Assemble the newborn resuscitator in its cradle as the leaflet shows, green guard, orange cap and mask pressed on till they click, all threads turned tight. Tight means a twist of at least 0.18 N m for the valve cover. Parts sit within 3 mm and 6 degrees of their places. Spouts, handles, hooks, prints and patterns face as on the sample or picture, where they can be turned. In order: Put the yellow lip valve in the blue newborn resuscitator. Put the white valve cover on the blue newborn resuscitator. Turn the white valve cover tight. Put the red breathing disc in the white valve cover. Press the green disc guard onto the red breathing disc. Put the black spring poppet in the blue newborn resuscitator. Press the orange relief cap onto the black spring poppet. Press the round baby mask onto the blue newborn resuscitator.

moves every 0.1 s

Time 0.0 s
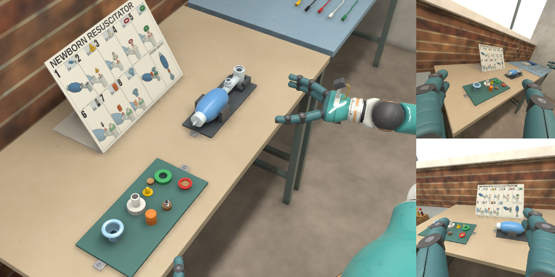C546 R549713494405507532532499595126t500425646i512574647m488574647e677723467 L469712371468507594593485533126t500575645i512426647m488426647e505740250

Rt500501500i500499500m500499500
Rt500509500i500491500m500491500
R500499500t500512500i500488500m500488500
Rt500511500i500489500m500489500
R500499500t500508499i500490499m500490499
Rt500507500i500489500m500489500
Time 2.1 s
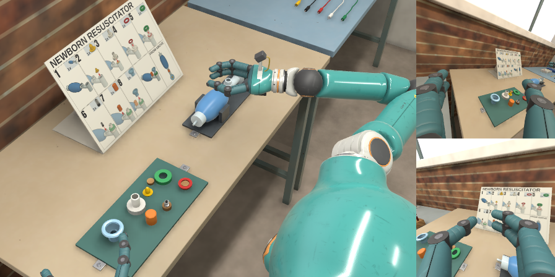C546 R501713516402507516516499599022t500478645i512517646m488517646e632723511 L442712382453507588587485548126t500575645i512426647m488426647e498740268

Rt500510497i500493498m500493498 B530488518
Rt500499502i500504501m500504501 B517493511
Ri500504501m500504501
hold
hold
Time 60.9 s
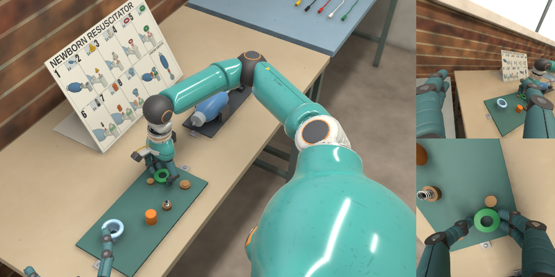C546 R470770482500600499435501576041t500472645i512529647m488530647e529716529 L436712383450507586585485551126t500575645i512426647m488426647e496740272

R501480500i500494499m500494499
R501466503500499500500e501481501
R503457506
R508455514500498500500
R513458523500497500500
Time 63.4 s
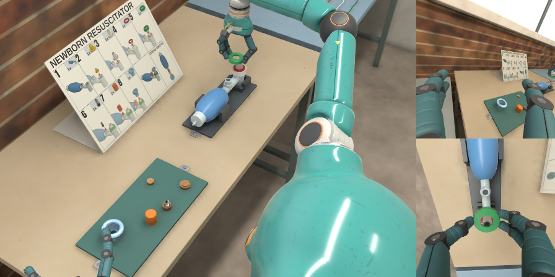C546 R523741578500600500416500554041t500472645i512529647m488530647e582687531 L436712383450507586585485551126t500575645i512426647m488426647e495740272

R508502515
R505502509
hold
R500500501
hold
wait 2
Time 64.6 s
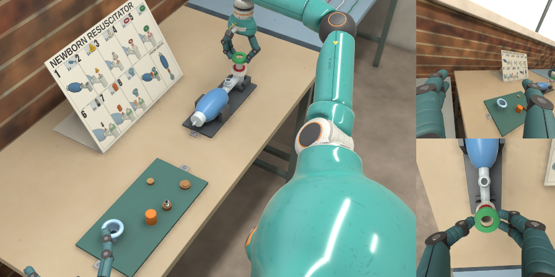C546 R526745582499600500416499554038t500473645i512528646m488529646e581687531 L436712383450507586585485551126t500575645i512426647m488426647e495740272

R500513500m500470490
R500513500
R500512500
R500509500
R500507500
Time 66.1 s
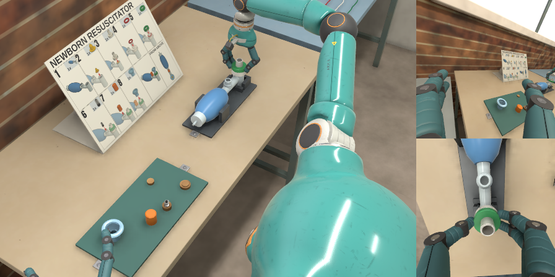C546 R526754582498600501416497554037t500474644i512528645m488529646e582688531 L436713383450507586585485551126t500575645i512426647m488426647e496740272

R499505500
R499500500
R499500500
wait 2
R500500500t500519494i500484496m500484496
R500499500t500499500i500499500m500499500
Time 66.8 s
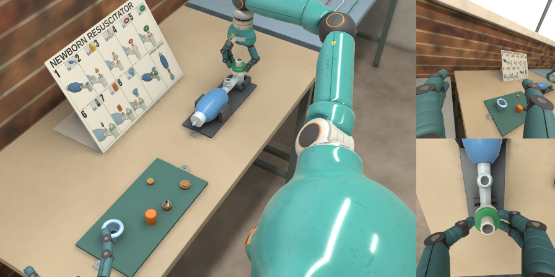C546 R526753582499600500416499553038t500473644i512528646m488529646e581688531 L436712383450507586585485551126t500575645i512426647m488426647e495740272

R499498500t500499500i500501500m500501500
R499495500t500498500i500503500m500503500
R500491500t500498500i500503500m500503500
R500487501
R500484501t500498500
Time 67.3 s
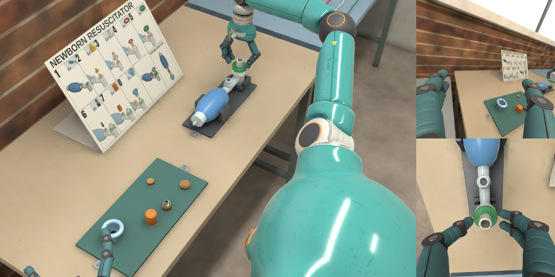C546 R525749582499600500415499553046t500469644i512532646m488532646e581688531 L436712383450507586585485551126t500575645i512426647m488426647e495740272

R500485501t500497500i500501500
R500490501t500497501i500501500
hold
Rt500498501i500501500m500501500
hold
Rt500504500i500497500m500496500
Rt500512500i500489500m500488500
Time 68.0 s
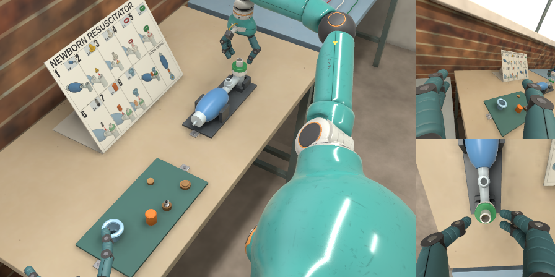C546 R525745582499600500415499553049t500466645i512532646m488533646e581688531 L436712383450507586585485551126t500575645i512426647m488426647e495740272

R500499500t500512500
Rt500512500i500489500m500488500
R500498499t500504499i500498500m500497500
R499492496t500515494i500489497m500488496
R496486489t500501500i500498500m500499500
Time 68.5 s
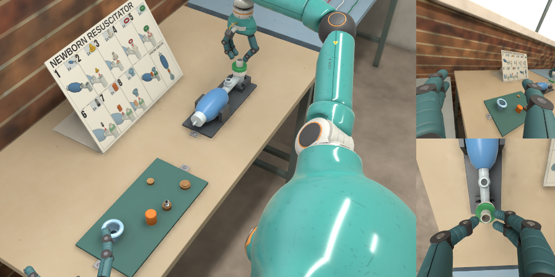C546 R525744582499600500415499553021t500482644i512520646m488519646e581687531 L436712383450507586585485551126t500575645i512426647m488426647e495740272

R490486475t500512496i500491497m500490497
R485489463t500496503i500501502m500502502
R483494455t500505499i500496499m500496499
R482497453t500494503i500502502m500504502
R481499452
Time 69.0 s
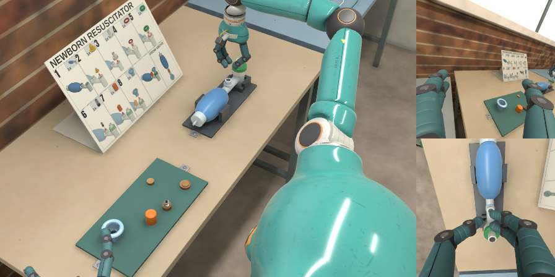C546 R518739564499600500415499553010t500487644i512515645m488514645e585683528 L436712383450507586585485551126t500575645i512426647m488426647e495740272

R481500452
R481501452
R481500452
R481500453500500500500t500499500
R481500453
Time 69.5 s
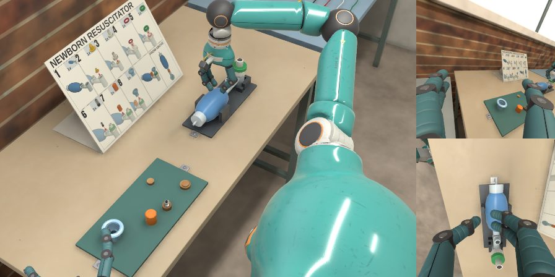C546 R506738534499600500415499553017t500483645i512516646m488517647e581685530 L436712383450507586585485551126t500575645i512426647m488426647e495740272

R481500452
R481500453
R480500453499501500500e464522509
R480501452e457519505
R481500452
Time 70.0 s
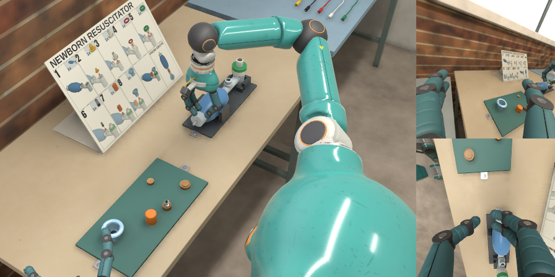C546 R495738508499600499416500554018t500482645i512516646m488517647e563697536 L436712383450507586585485551126t500575645i512426647m488426647e495740272

R481500452
R480500452e450511494
R480501452499500500500e454497489
R481501452e456492485
R481503452e455497482
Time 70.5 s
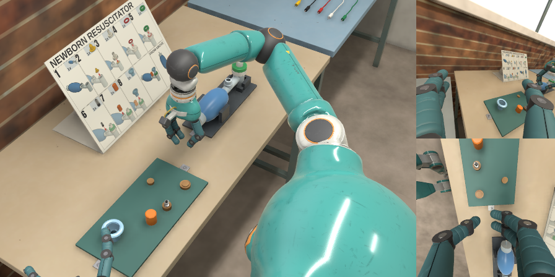C546 R484738481500600499415501553018t500482645i512516646m488517647e536700531 L436712383450507586585485551126t500575645i512426647m488426647e495740272

R481509453499500500500e457499480
R483515458e464501481
R487521467e472507484
R490526476e480511488
R494526485e489513494
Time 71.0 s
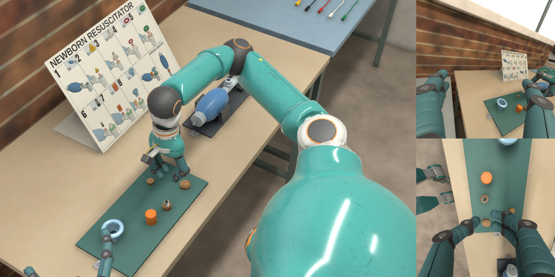C546 R476748460501600499416501554018t500482645i512516646m488517647e518702522 L436712383450507586585485551126t500575645i512426647m488426647e495740272

R497523493
R499517497499500500500
R499510499
R500506500
hold
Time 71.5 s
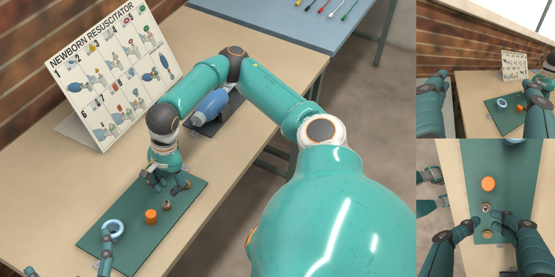C546 R475756458501600498416502554018t500482645i512516646m488517647e516707521 L436712383450507586585485551126t500575645i512426647m488426647e496740272

hold
hold
hold
R500506500
R500513500
R501517500
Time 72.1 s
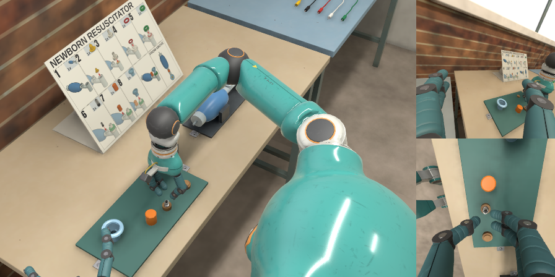C546 R475760458501600498416501554018t500482645i512516646m488517647e516708521 L436712383450507586585485551126t500575645i512426647m488426647e496740272

R501517500
R500515500
R500512500
R500508500
R500505499
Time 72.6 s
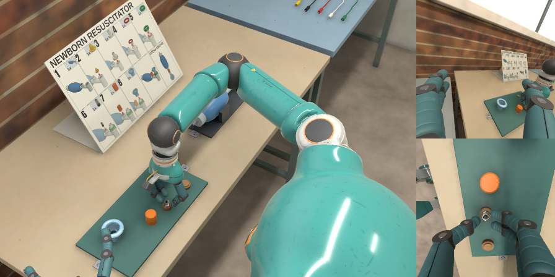C546 R475766458501600498416501554018t500482645i512516646m488517647e517712522 L436712383450507586585485551126t500575645i512426647m488426647e496740272

hold
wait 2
Rt500505500i500496500m500495500
hold
Rt500505500i500495500m500495500
Rt500505500i500495500m500495500
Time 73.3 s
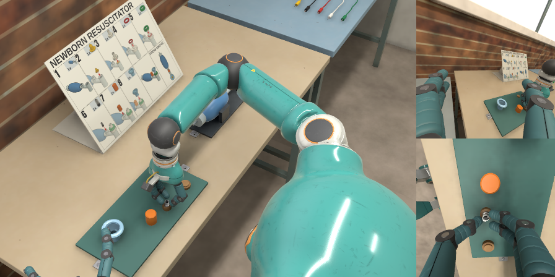C546 R475767458501600498416501554010t500486645i512513646m488513647e517713521 L436712383450507586585485551126t500575645i512426647m488426647e496740272

Rt500505500i500495500m500495500
Rt500500499i500500499m500495500
Rt500499500i500500499m500495500
Rt500503499i500497499m500499499
Rt500505499
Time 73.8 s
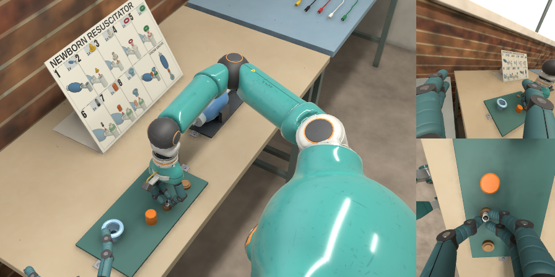C546 R475767458501600498416501554005t500487646i512512646m488506647e517713521 L436712383450507586585485551126t500575645i512426647m488426647e496740272

hold
R500495500t500503499i500496499
R500485500
R501471502501500500500
R502459505
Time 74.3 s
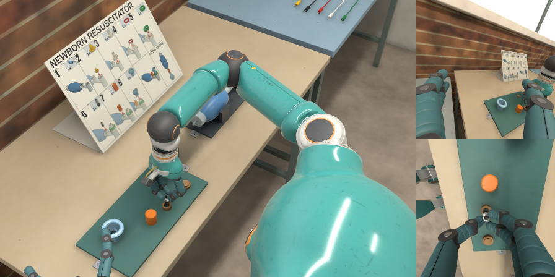C546 R475762458501600498416501554004t500489645i512512647m488507646e516709521 L436712383450507586585485551126t500575645i512426647m488426647e496740272

R504454512
R508456523
R513464534
R517475543e539484520
R519486548e547488520
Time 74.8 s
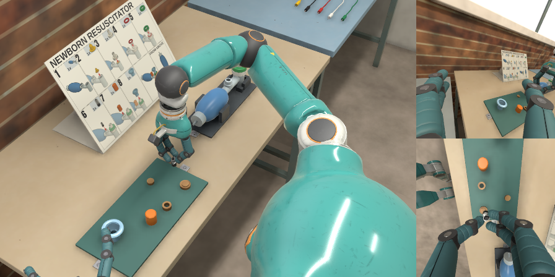C546 R481739473500600499416501554004t500489645i512512647m488507646e530698528 L436712383450507586585485551126t500575645i512426647m488426647e496740272

R519495550e549491517
R519499550
R519500551501500500500
R519501551
R518500551
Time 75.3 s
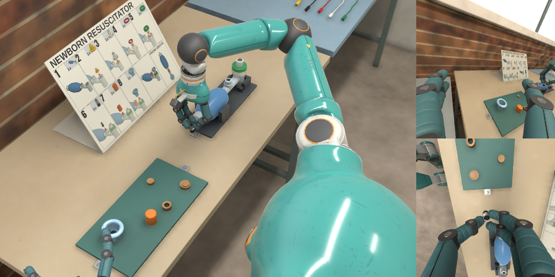C546 R492738501500600499416500554004t500489645i512512647m488507646e557694535 L436712383450507586585485551126t500575645i512426647m488426647e495740272

R519500551501500499500
R519500551
R519500551
R519500551
R518500550
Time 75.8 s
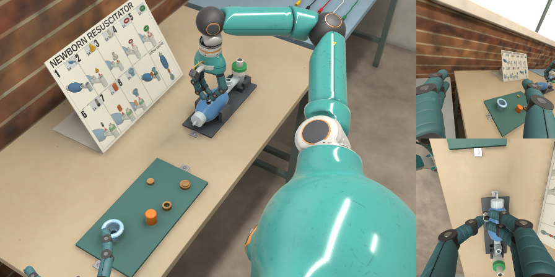C546 R502738530500600499416500554004t500489645i512512647m488507646e577689533 L436712383450507586585485551126t500575645i512426647m488426647e495740272

R518500550
R518501550
R519501550
R517504546
R515507541
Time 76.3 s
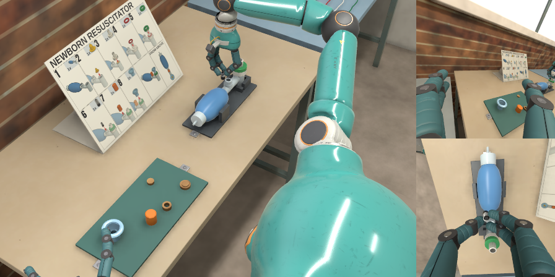C546 R513738557500600500416500554004t500489645i512512647m488507646e583686530 L436712383450507586585485551126t500575645i512426647m488426647e495740272

R512510533
R508512524
R505513515
R503512508
R501508503
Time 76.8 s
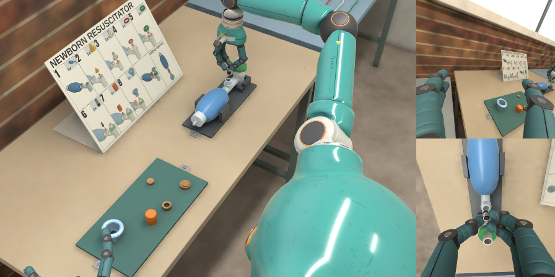C546 R517745569500600500416500554004t500489645i512512647m488507646e582687531 L436712383450507586585485551126t500575645i512426647m488426647e495740272

hold
hold
hold
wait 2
R500503499500500502500
R500506498500500504500
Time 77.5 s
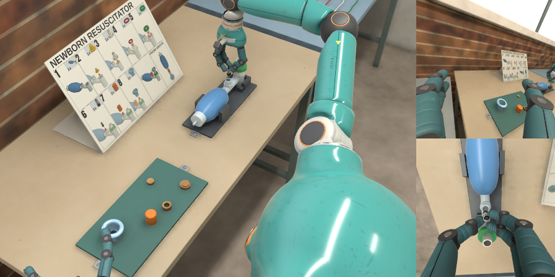C546 R517746569499600501416499554004t500489645i512512647m488507646e583687531 L436712383450507586585485551126t500575645i512426647m488426647e495740272

R501508498500500505500
R500509499500500505500
R500511499
R500511500
R500509500
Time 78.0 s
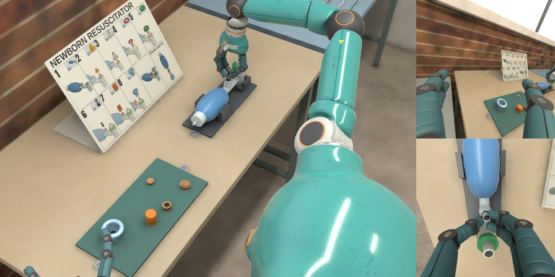C546 R517751569493600501416493554004t500489645i512512647m488507646e586685529 L436712383450507586585485551126t500575645i512426647m488426647e495740272

R500507499
hold
hold
hold
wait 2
Rt500501500i500498499
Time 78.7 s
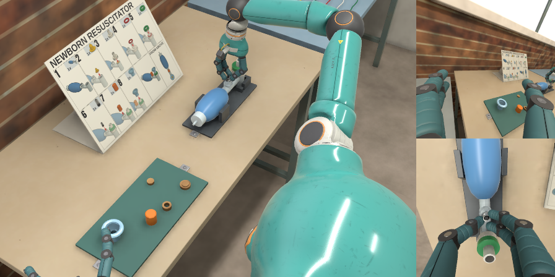C546 R517753569493600501416493554004t500489645i512512647m488507646e585685529 L436712383450507586585485551126t500575645i512426647m488426647e495740272

R500499501t500501500i500499500
Rt500498500i500502500m500502500
R499497500t500497500i500503500m500503500
R499489498t500496500i500504500m500505500
R498480495t500492500i500507500m500509501e504500499
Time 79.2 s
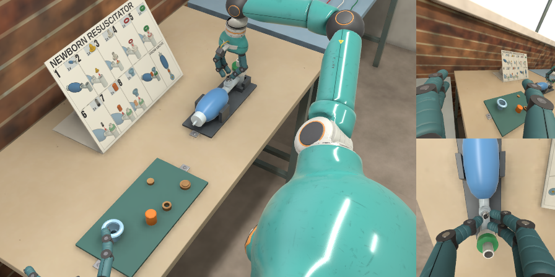C546 R517750568493600501416493554011t500486646i512516647m488511646e585685529 L436712383450507586585485551126t500575645i512426647m488426647e495740272

R494474484t500486500i500512500m500515501e504500499
R489473471i500509499
R485480461501500499500m500509500
R481487455
R480495452499500499500m500502500
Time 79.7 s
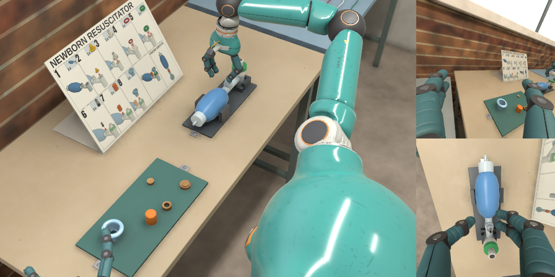C546 R509739549493600502416493554036t500473646i512526647m488525647e586685529 L436712383450507586585485551126t500575645i512426647m488426647e496740272

R480499451499500499500
R479500451m500501500
R479499451499500499500
R479500451
R480501452
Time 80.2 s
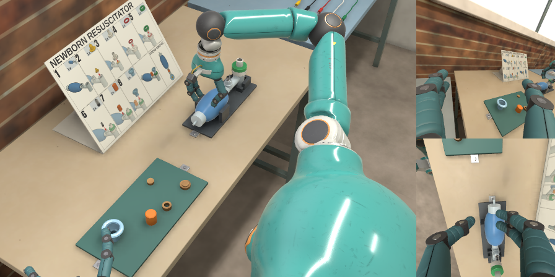C546 R497739522495600501416496554036t500473646i512526647m488526647e575689533 L436712383450507586585485551126t500575645i512426647m488426647e495740272

R480500452500500499500
R479500451e458512504
R478500451499500499500
R479500452
R480500451
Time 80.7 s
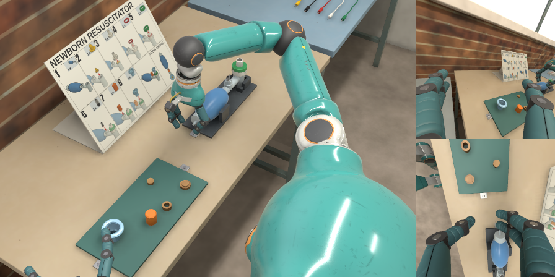C546 R486738494497600500416498553036t500473646i512526647m488526647e551696534 L436712383450507586585485551126t500575645i512426647m488426647e495740272

R480500451
R479500451499500499500
R479500451e451501480
R479501451e455498477
R480502451499500500500e459492474
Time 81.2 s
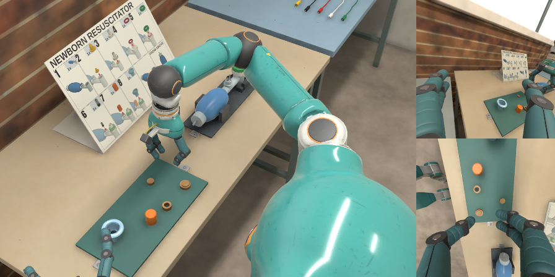C546 R474739467499600500415499553036t500473646i512526647m488526647e524698525 L436712383450507586585485551126t500575645i512426647m488426647e495740272

R481508453499500499500e462494472
R481514456
R484521464499500500500
R489525474
R494526485499500500500
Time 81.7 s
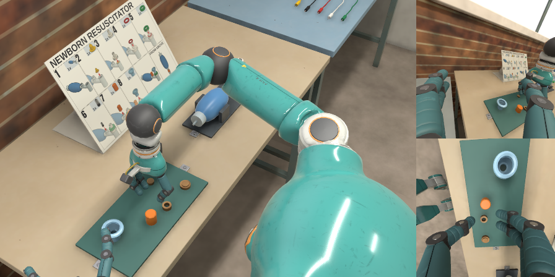C546 R466749448501600499416501554036t500473646i512526647m488526647e506700511 L436712383450507586585485551126t500575645i512426647m488426647e496740272

R497523493
R498517497
R499511499
R500506500
hold
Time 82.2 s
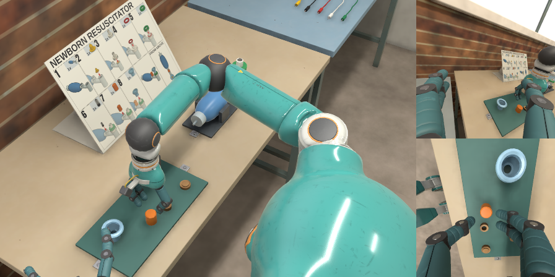C546 R465756446501600499416501554036t500473646i512526647m488526647e504705510 L436712383450507586585485551126t500575645i512426647m488426647e496740272

hold
hold
R500500500
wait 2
R500509500
R500518499
R500520499
R500517500
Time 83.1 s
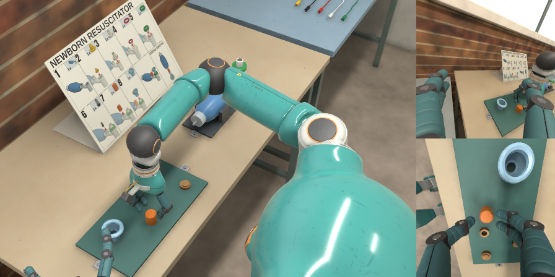C546 R465762446501600499416501554036t500473646i512526647m488526647e504709510 L436712383450507586585485551126t500575645i512426647m488426647e496740272

R500513500
R500509500
hold
hold
hold
Rt500506500i500495500m500495500
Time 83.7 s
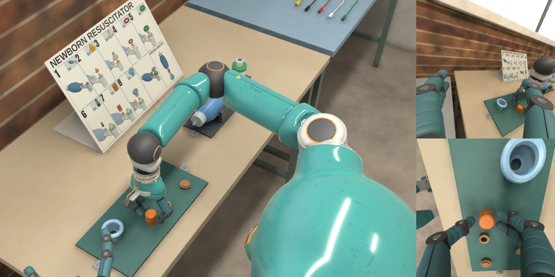C546 R465766446501600499416501554036t500473646i512526647m488526647e504711511 L436712383450507586585485551126t500575645i512426647m488426647e496740272

hold
Rt500506500i500495500m500495500
Rt500506500i500495500m500495500
Rt500506500i500495500m500495500
Rt500506500i500495500m500495500
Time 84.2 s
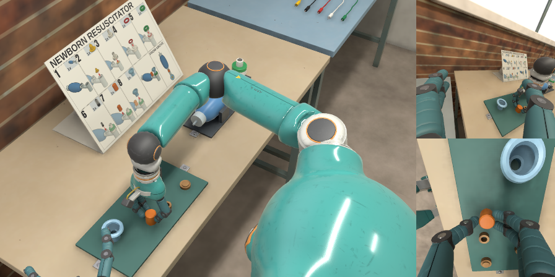C546 R465766446500600499416501554022t500481646i512519647m488520647e504711511 L436712383450507586585485551126t500575645i512426647m488426647e496740272

Rt500502499i500499500m500499500
Rt500509496i500494498m500493498
Rt500517492i500488495m500487495
Rt500522490i500483494m500482493
R500495500
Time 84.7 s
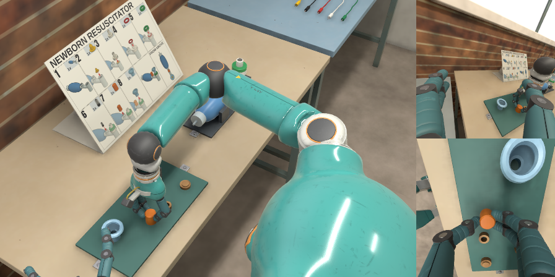C546 R465766446501600499416501554018t500483645i512518646m488519647e504711511 L436712383450507586585485551126t500575645i512426647m488426647e496740272

R500485500i500484494
R501471502e502481502
R502459505
R506454512
R510455522
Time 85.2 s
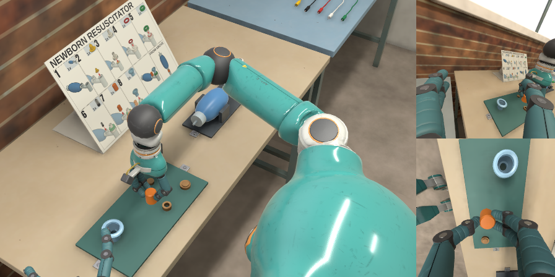C546 R467746450500600499416501554018t500484645i512518646m488519647e507701512 L436712383450507586585485551126t500575645i512426647m488426647e495740272

R514465533
R517476542
R520486548501500499500
R521494550
R521499550e546496524
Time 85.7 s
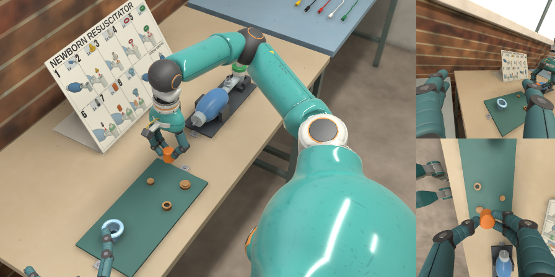C546 R477737475501600499416501553018t500484645i512518646m488519647e526696526 L436712383450507586585485551126t500575645i512426647m488426647e495740272

R521501550
R520500550
R521500550
R521500549
R520500550501500500500
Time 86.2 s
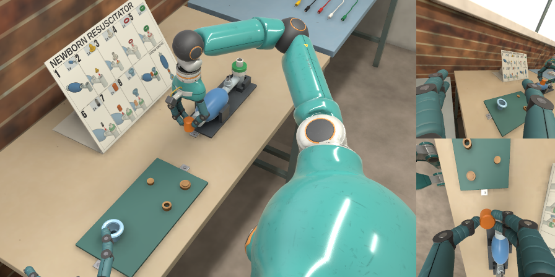C546 R489737502500600499416501554018t500484645i512518646m488519647e553694534 L436712383450507586585485551126t500575645i512426647m488426647e495740272

R520500550
R521500550
R521500550
R520500550
R520500549
